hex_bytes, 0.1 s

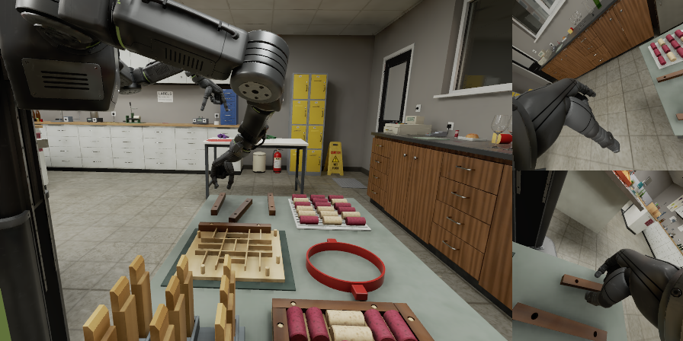R -100 215 781, 0 100 0, -91 0 42, 18, tips 12 18 104, 13 61 105, 5 37 62, -9 34 56, -18 33 50. L -162 -22 1050, 0 100 0, -90 0 -43, 61, tips 13 11 103, 13 -89 104, 5 -37 63, -9 -34 56, -18 -32 50. Base. Camera 301, 0 21 98, 100 -2 0

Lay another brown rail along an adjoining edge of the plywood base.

78A8488248017F46C4C668008008008008008008008008008008008008008008008008008008008008003EB800800800800800800800800800800800800800800800800800800
